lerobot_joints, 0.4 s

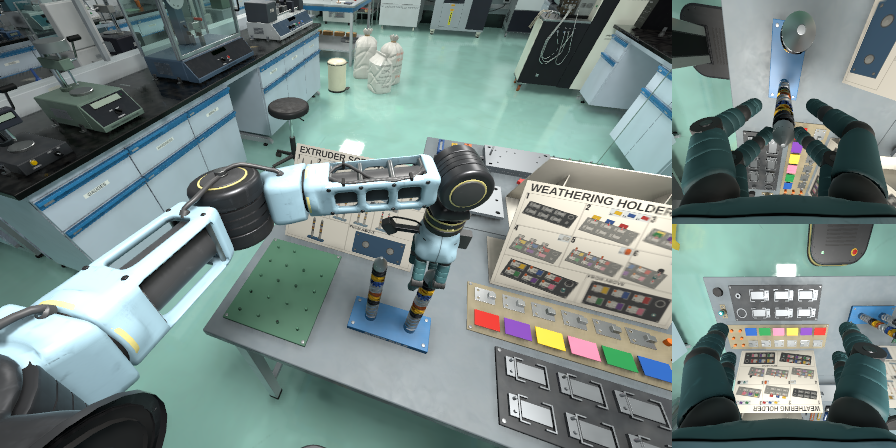R joints 17 112 2 108 -63 101 107, 359 -427 432, 0 0 -100, 0 100 0, 112, tips 19 -66 131, 19 66 131, -19 66 131, -19 -66 131. L joints 81 8 -81 81 80 -96 -102, 464 -36 245, 0 0 -100, 99 11 0, 45, tips 19 31 131, 19 -31 131, -19 -18 132, -19 18 132. Torso joints 773. Base. Head 19 46. Camera 130 23 686, 66 23 -72, 32 -95 0
{"right_j1.pos": 16.8, "right_j2.pos": 112.2, "right_j3.pos": 2.2, "right_j4.pos": 107.6, "right_j5.pos": -63.2, "right_j6.pos": 101.4, "right_j7.pos": 107.4, "right_grip.pos": 100, "right_thumb_x.pos": 18.6, "right_thumb_y.pos": -65.9, "right_thumb_z.pos": 131.2, "right_index_x.pos": 18.6, "right_index_y.pos": 65.7, "right_index_z.pos": 131.2, "right_middle_x.pos": -18.6, "right_middle_y.pos": 65.7, "right_middle_z.pos": 131.2, "right_ring_x.pos": -18.6, "right_ring_y.pos": -65.7, "right_ring_z.pos": 131.2, "left_j1.pos": 81.2, "left_j2.pos": 7.8, "left_j3.pos": -80.6, "left_j4.pos": 81.2, "left_j5.pos": 80.2, "left_j6.pos": -96.5, "left_j7.pos": -101.8, "left_grip.pos": 40, "left_thumb_x.pos": 18.6, "left_thumb_y.pos": 30.7, "left_thumb_z.pos": 131.4, "left_index_x.pos": 18.6, "left_index_y.pos": -30.5, "left_index_z.pos": 131.0, "left_middle_x.pos": -18.6, "left_middle_y.pos": -18.5, "left_middle_z.pos": 131.8, "left_ring_x.pos": -18.6, "left_ring_y.pos": 17.8, "left_ring_z.pos": 132.5, "t1.pos": 773.0, "forward.pos": 0.0, "left.pos": 0.0, "turn_left.pos": 0.0, "pan.pos": 18.8, "tilt.pos": 45.9}

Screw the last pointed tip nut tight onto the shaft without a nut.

{"right_j1.pos": 16.9, "right_j2.pos": 112.1, "right_j3.pos": 2.0, "right_j4.pos": 107.7, "right_j5.pos": -63.3, "right_j6.pos": 101.3, "right_j7.pos": 107.5, "right_grip.pos": 100, "right_thumb_x.pos": 18.6, "right_thumb_y.pos": -65.8, "right_thumb_z.pos": 131.2, "right_index_x.pos": 18.6, "right_index_y.pos": 65.7, "right_index_z.pos": 131.2, "right_middle_x.pos": -18.6, "right_middle_y.pos": 65.7, "right_middle_z.pos": 131.2, "right_ring_x.pos": -18.6, "right_ring_y.pos": -65.7, "right_ring_z.pos": 131.2, "left_j1.pos": 83.6, "left_j2.pos": 5.3, "left_j3.pos": -83.1, "left_j4.pos": 75.2, "left_j5.pos": 82.3, "left_j6.pos": -94.3, "left_j7.pos": -159.3, "left_grip.pos": 41, "left_thumb_x.pos": 18.6, "left_thumb_y.pos": 30.6, "left_thumb_z.pos": 131.4, "left_index_x.pos": 18.6, "left_index_y.pos": -30.3, "left_index_z.pos": 130.9, "left_middle_x.pos": -18.6, "left_middle_y.pos": -5.0, "left_middle_z.pos": 127.2, "left_ring_x.pos": -18.6, "left_ring_y.pos": 5.3, "left_ring_z.pos": 128.4, "t1.pos": 774.0, "forward.pos": 0.0, "left.pos": 0.0, "turn_left.pos": 0.0, "pan.pos": 18.8, "tilt.pos": 45.9}
